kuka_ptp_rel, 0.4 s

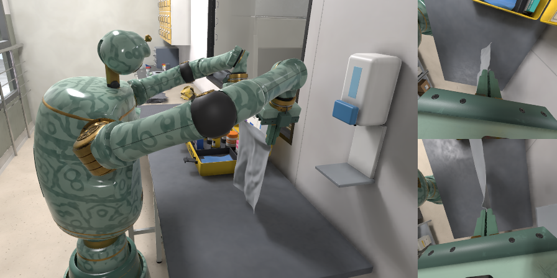R joints 130 33 -106 79 -88 105 -86, 548 -158 325, -2 26 -97, 99 11 0, 2. L joints 115 32 -81 89 146 -114 14, 523 106 317, 3 -26 -97, 99 10 0, 2. Torso joints 274. Base. Camera 223 -944 663, 16 91 -38, 99 -16 3

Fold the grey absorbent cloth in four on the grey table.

R: PTP_REL {A1 -2.26, A2 -5.09, A3 -1.20, A4 -10.35, A5 -0.52, A6 1.12, A7 -5.58}
R: GRIP(0.0)
L: PTP_REL {A1 -2.94, A2 -2.32, A3 0.39, A4 -7.10, A5 -2.88, A6 -0.31, A7 -5.23}
L: GRIP(0.4)
